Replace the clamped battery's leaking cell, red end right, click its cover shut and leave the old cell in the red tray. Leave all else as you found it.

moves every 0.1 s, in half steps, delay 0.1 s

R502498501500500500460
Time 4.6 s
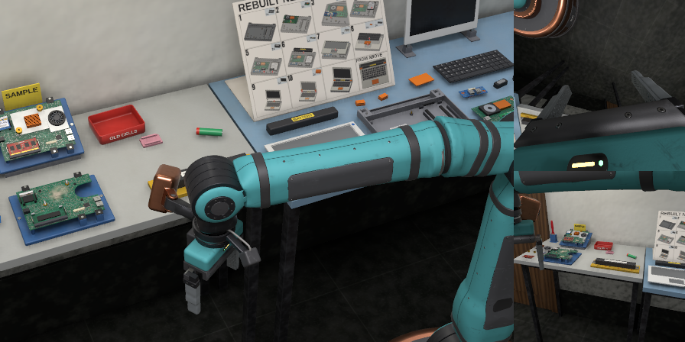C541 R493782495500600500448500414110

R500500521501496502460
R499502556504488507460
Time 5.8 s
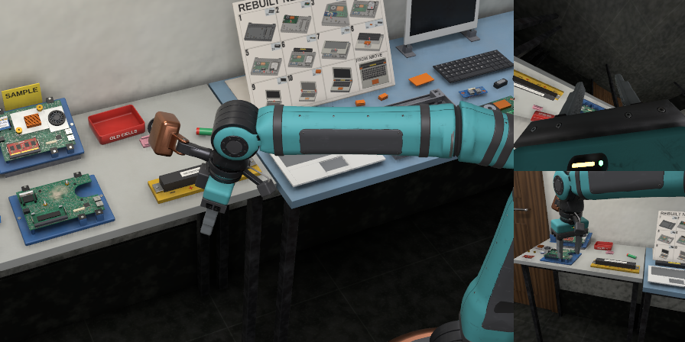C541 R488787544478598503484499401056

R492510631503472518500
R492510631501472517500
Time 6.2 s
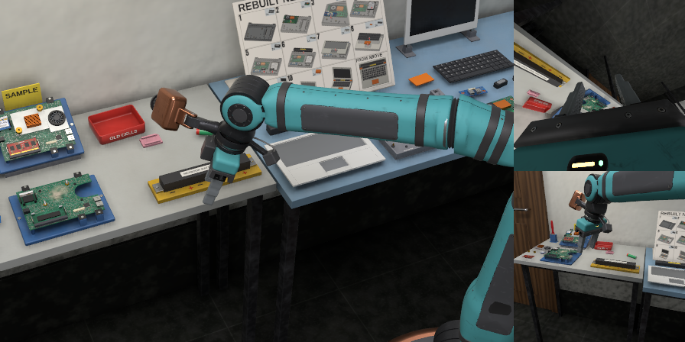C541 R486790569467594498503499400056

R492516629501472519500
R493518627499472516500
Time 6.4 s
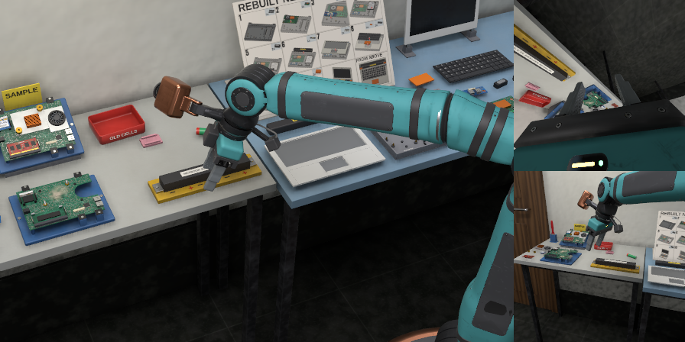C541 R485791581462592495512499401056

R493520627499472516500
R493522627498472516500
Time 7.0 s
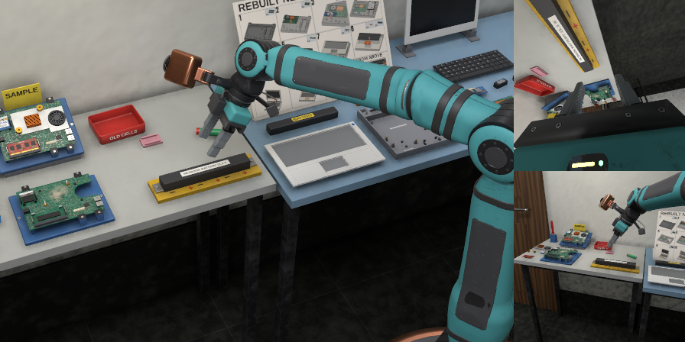C541 R483798613452586481537500407056

R499520570497484510500
R500510537
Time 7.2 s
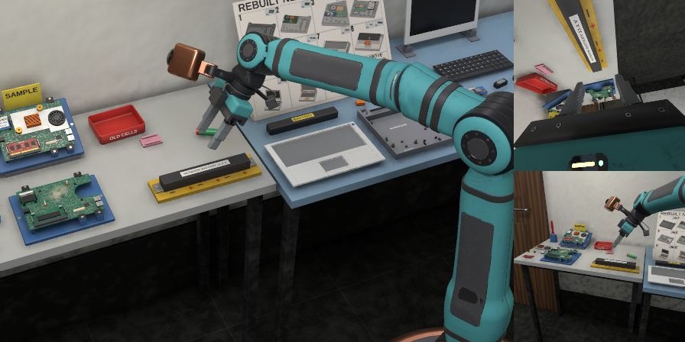C541 R482801621450584477542500409056

hold
hold
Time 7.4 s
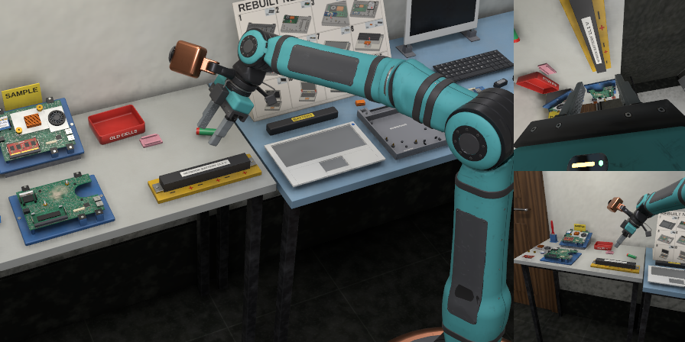C541 R482801623450583476543500410056

hold
hold
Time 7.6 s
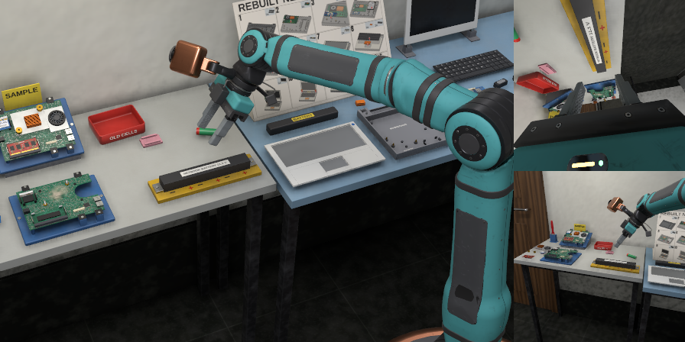C541 R482801623450583476543500410056

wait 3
R501496496
hold
hold
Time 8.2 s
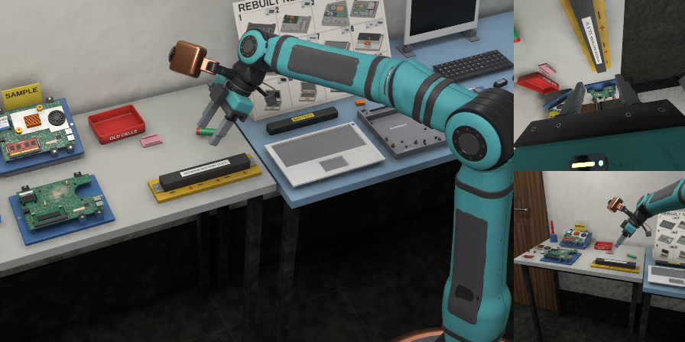C541 R482801622450583476543500410056

R502496499
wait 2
R501502498
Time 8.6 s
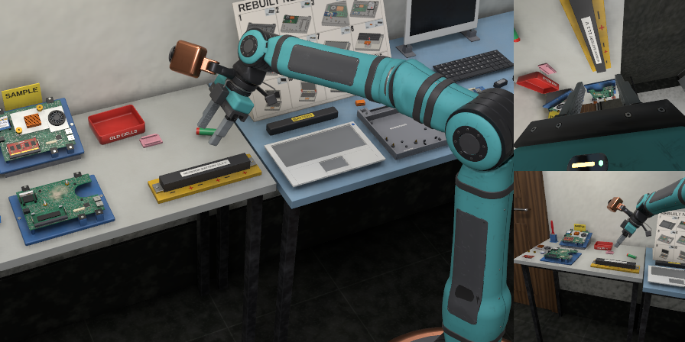C541 R482801622450583476543500410056

R497532497
R495566496
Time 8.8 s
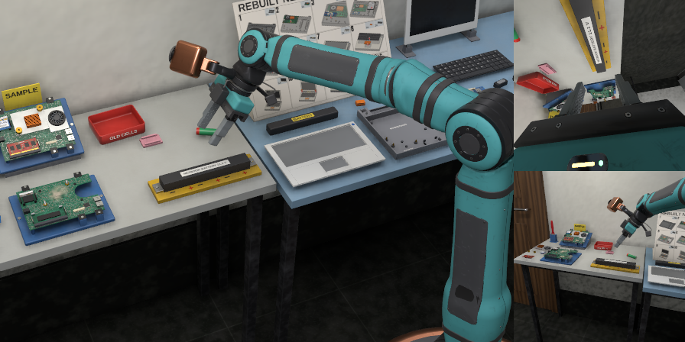C541 R482802622450583476543500410056

R493596496
R493604496
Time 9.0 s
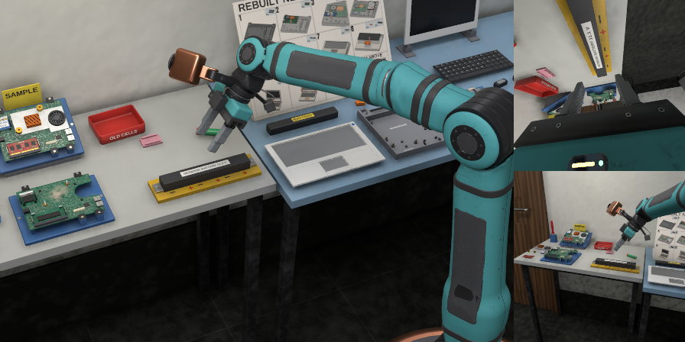C541 R481810622450583476543500410056

R495598495
R497582495
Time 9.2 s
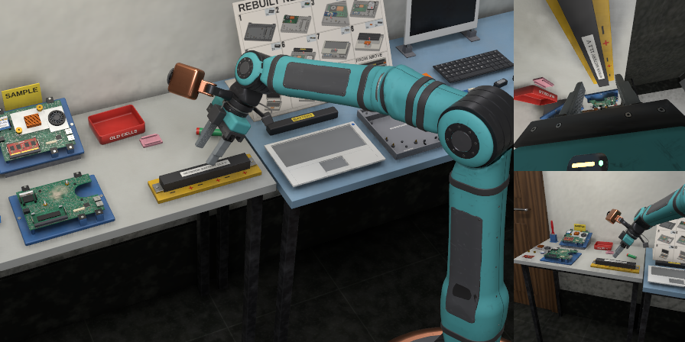C541 R481817622450583476543500410056

R501554496
R501528498
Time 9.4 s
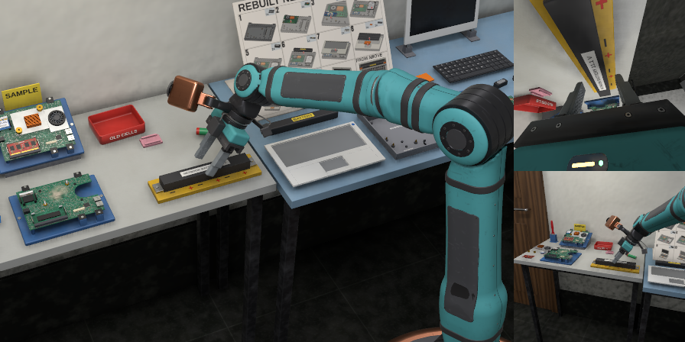C541 R480826622450583476543500410056

R501510498
hold
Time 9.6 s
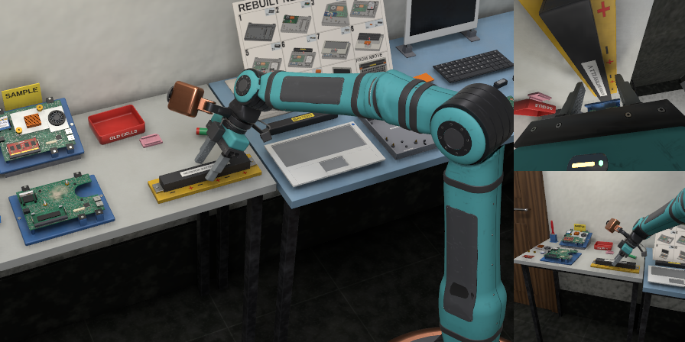C541 R480827621450583476543500410056

hold
R502498499500500500460
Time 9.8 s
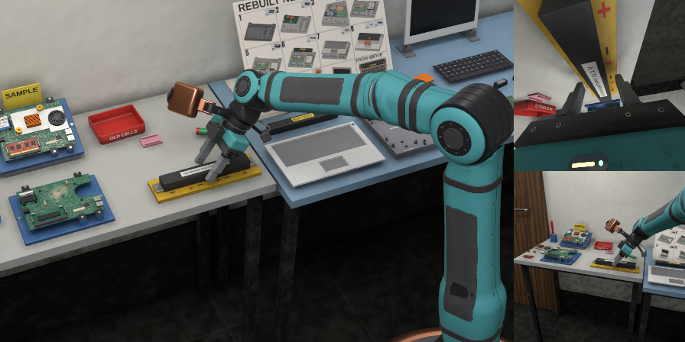C541 R480827621450583476543500410056

R502496499500500500460
R502496499500500500460
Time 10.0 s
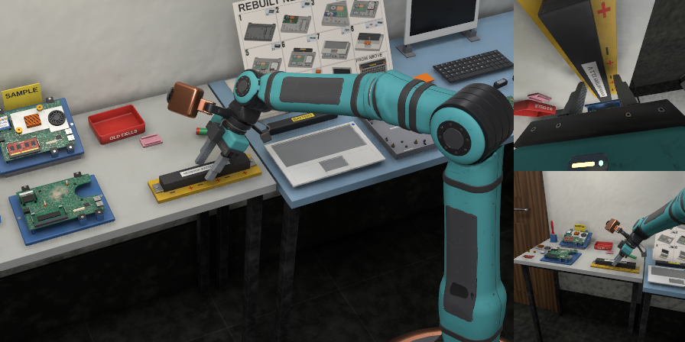C541 R480827621450583476543500410039

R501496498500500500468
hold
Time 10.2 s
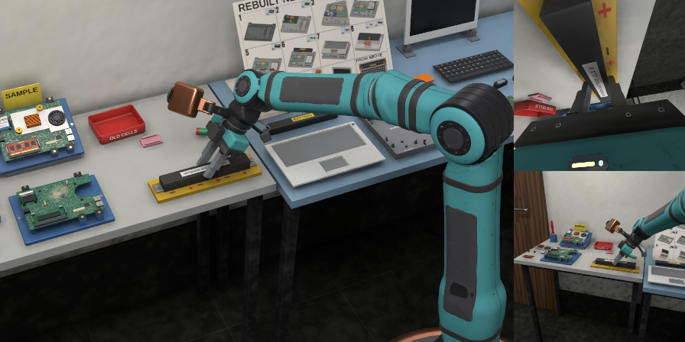C541 R480827622450583476543500410031

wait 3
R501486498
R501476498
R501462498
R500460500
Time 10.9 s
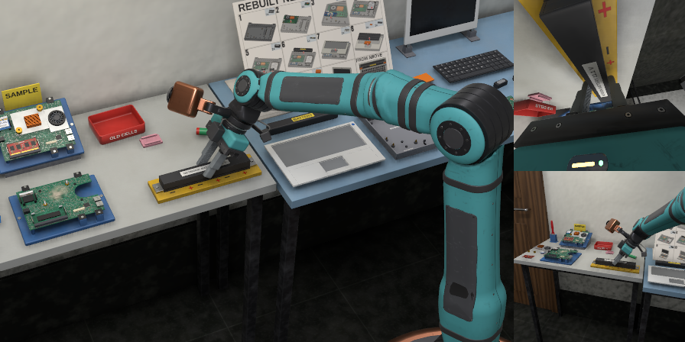C541 R480826622450583476543500410031

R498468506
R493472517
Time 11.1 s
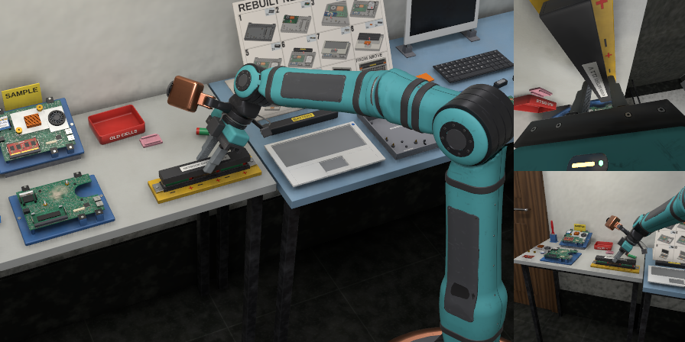C541 R480822622450583476543500410032

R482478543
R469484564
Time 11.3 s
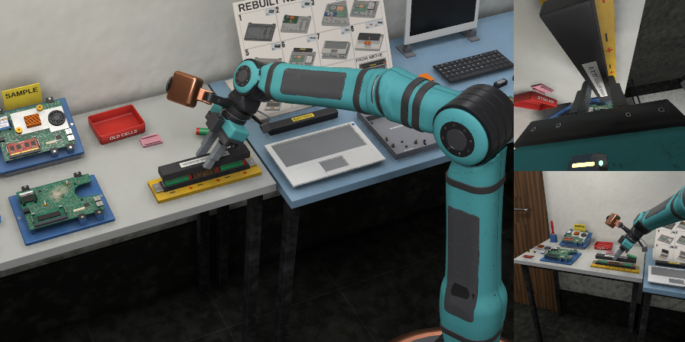C541 R480820623450583476543500410031

R464498575
R468512570
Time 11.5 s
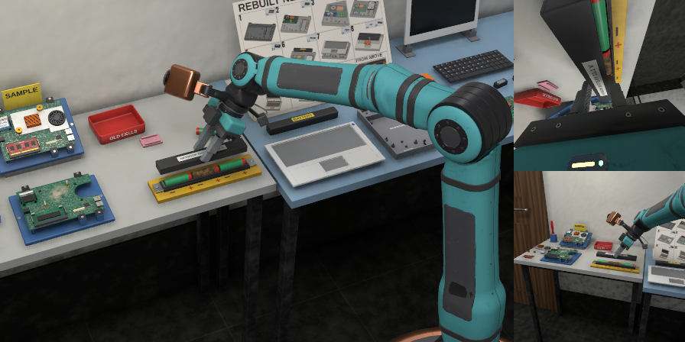C541 R477819628450583476543500410031

R475526551
R484540533
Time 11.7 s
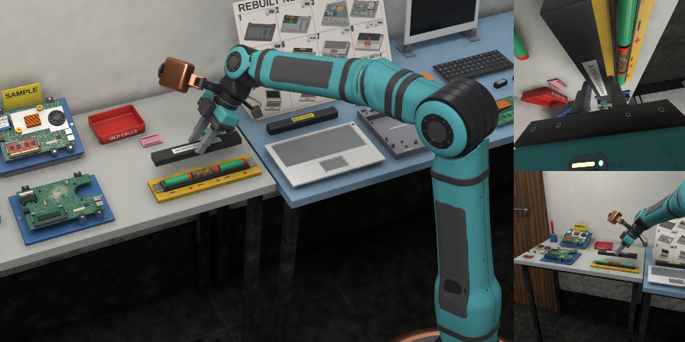C541 R474820636450583476543500410031

R493554517
R498562506
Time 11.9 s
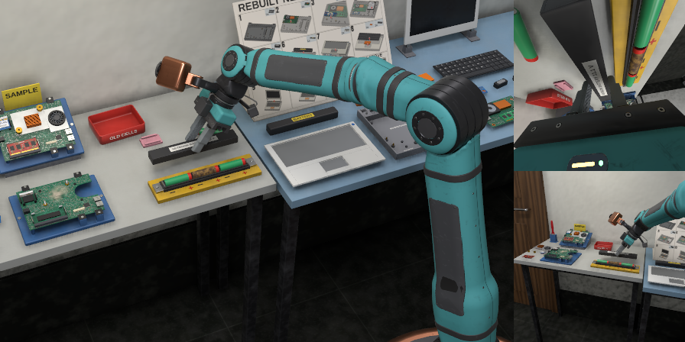C541 R472824638450583476543500410031

R499548502
R501528498500500500515
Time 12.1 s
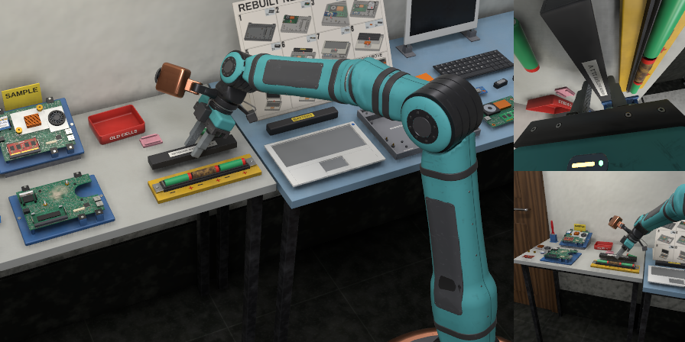C541 R472828639450583476543500410031

hold
hold
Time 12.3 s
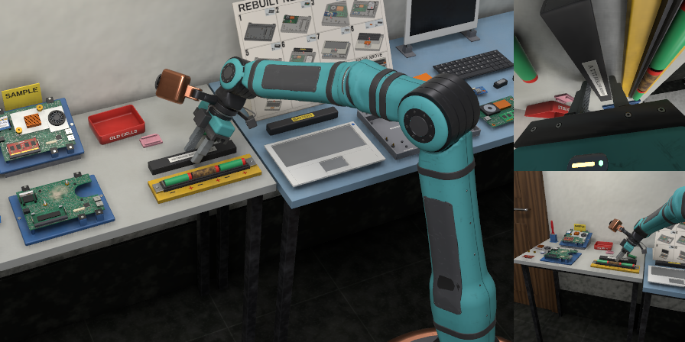C541 R472832639450583476543500410046

R501498498
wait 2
R501466496
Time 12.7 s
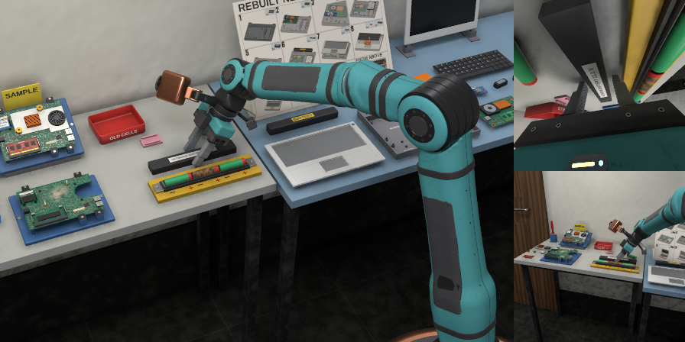C541 R472832639450583476543500410046

R504438493
R507426483
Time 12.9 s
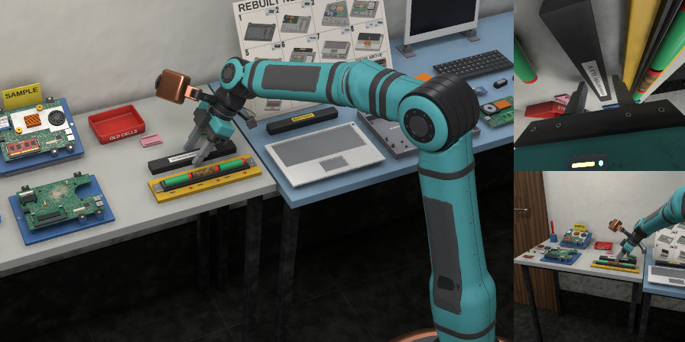C541 R472830639450583476543500410046

R513440470
R522460446
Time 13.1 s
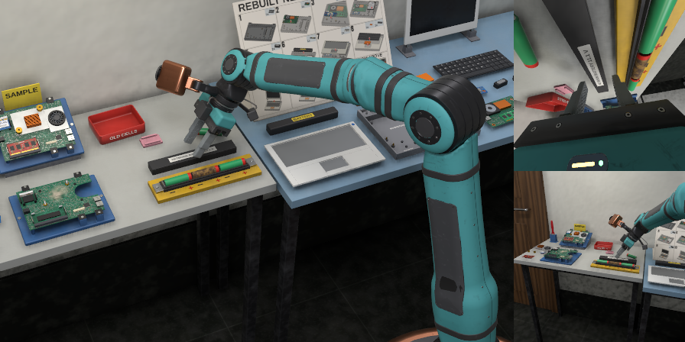C541 R473823638450583476543500410046

R532476424500500500475
R536494419
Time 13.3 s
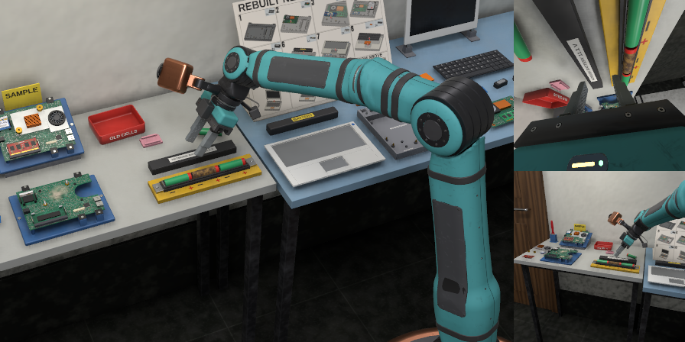C541 R474820633450583476543500410046

R531506430
R521516454
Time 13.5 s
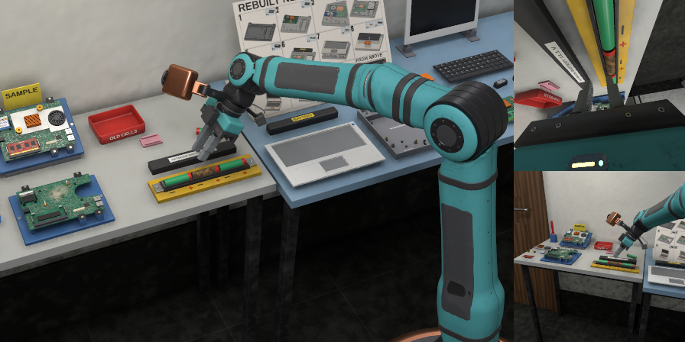C541 R478820626450583476543500410021

R512520474
R506526487
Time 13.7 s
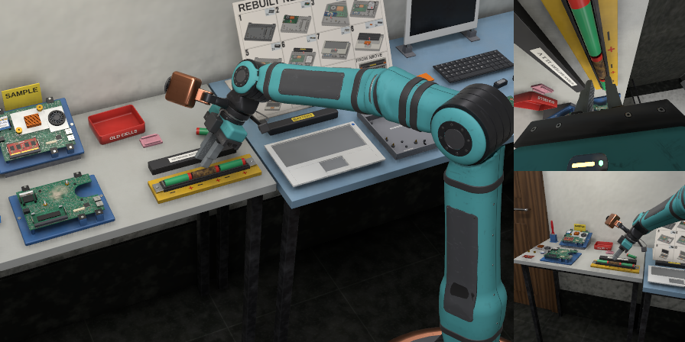C541 R480822622450583476543500410021

R502530494
R501526498
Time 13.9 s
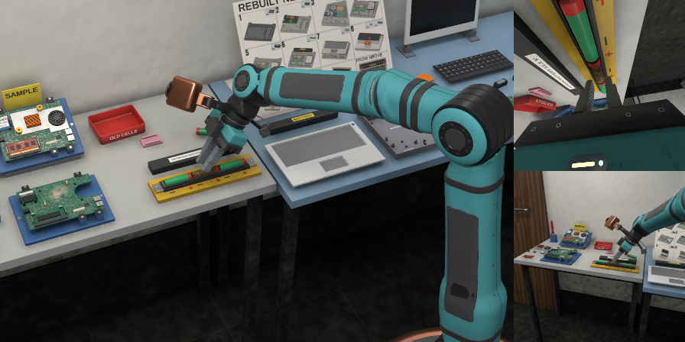C541 R480824621450583476543500410021

R502516499
hold
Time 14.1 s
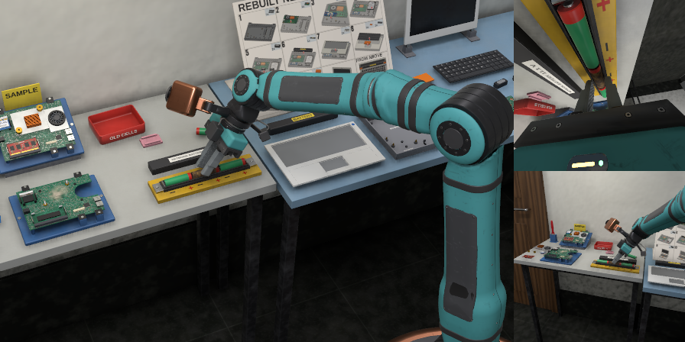C541 R480827621450583476543500410021

hold
hold
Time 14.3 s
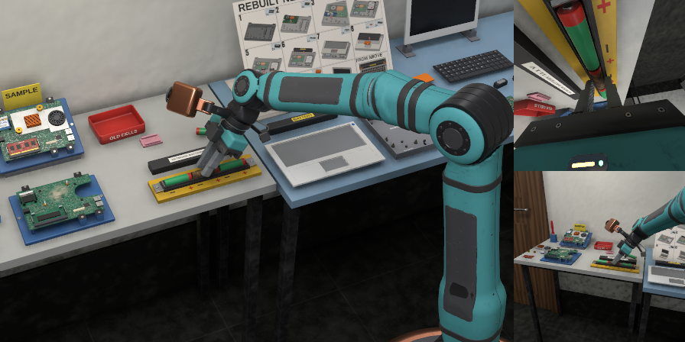C541 R480827621450583476543500410021

R501500498500500500479
hold
hold
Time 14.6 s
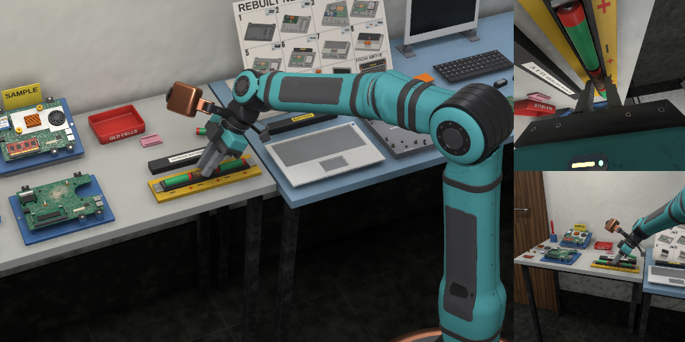C541 R480827621450583476543500410020

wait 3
R501490498
R501478498
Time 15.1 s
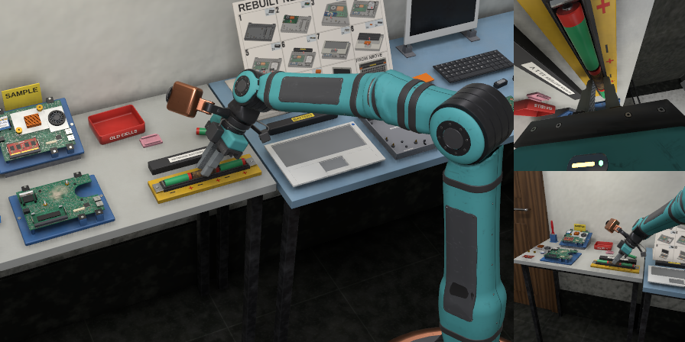C541 R480827621450583476543500410017

R500466500
R498456501
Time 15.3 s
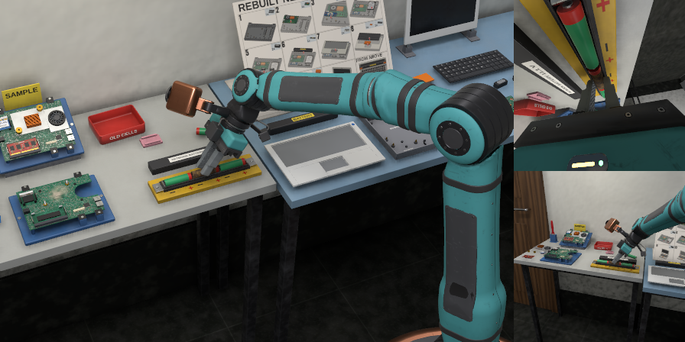C541 R479825621450583476543500410017

R491458508502502501500
R479468517504504501500
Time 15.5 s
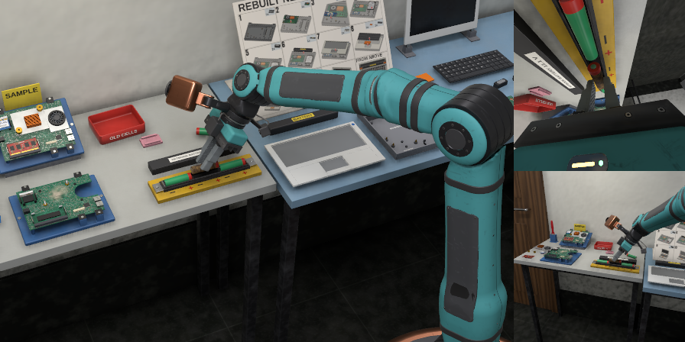C541 R479821622450583476543500410017

R452476538506510502500
R425482558507514504500
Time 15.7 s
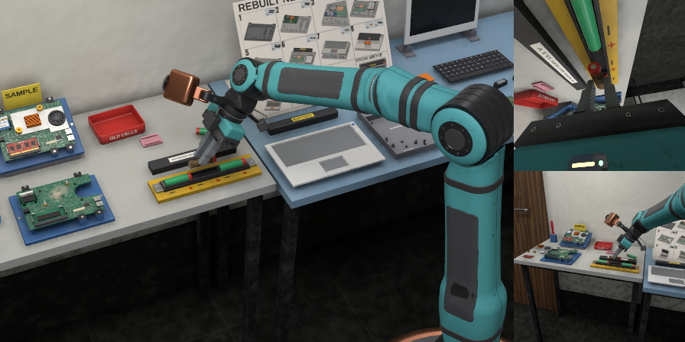C541 R476819624449583479541501409017

R407486571509518505500
R401492578511518505500
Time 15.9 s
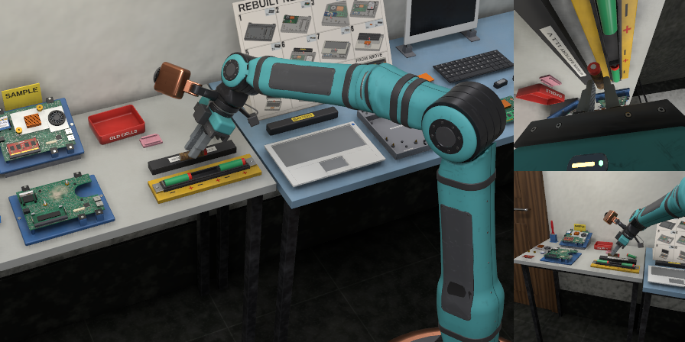C541 R470818629448583482538503407017

R400494580511518505500
R400496580511520505500
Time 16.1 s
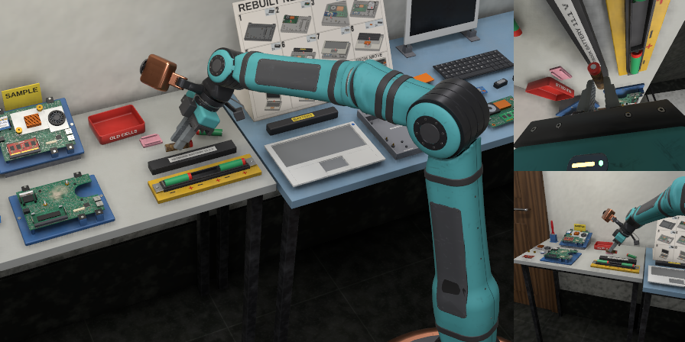C541 R461818636446583487533506406017

R398498579512520503500
R399498577513520504500
